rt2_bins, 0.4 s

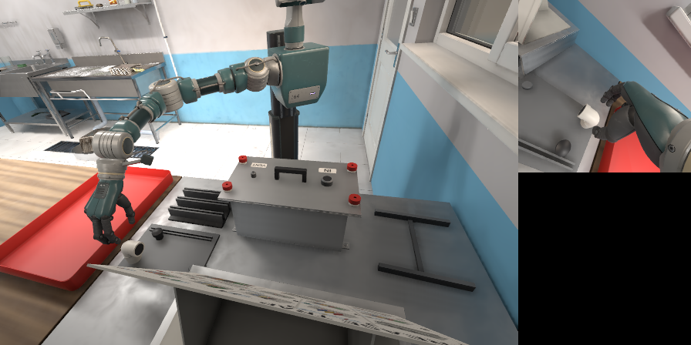R 494 -670 128, 2 0 -100, 88 -47 1, 51, tips 15 14 125, 23 80 126, 6 80 125, -9 40 66, -21 39 59. Base. Camera 1012 -395 587, -80 17 -58, 26 96 -9

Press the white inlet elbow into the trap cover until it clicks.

0 128 120 112 129 128 123 117 128 128 128 128 128 128 128 128 128 128 128 128 128 128 128 128 128 128
